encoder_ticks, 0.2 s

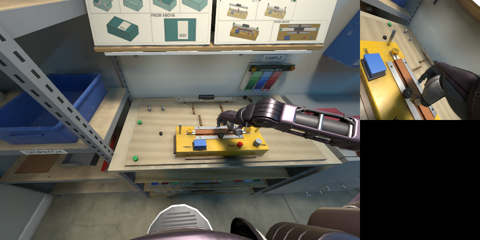R joints 97 76 -103 133 62 -55 43, 424 -205 138, 0 -1 -100, 93 37 0, 20, tips 12 17 104, 12 62 106, 6 37 62, -8 34 55, -18 33 50. Torso joints 686. Base. Camera 129 -3 545, 66 -5 -75, -7 -100 0
3147,2915,881,3558,2757,1418,2541,20,12,17,104,12,62,106,6,37,62,-8,34,55,-18,33,50,686,0,0,2048

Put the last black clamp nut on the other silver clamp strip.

3147,2916,881,3557,2758,1420,2540,21,12,16,105,12,63,106,5,36,62,-8,34,55,-17,33,50,686,-4,-36,2090
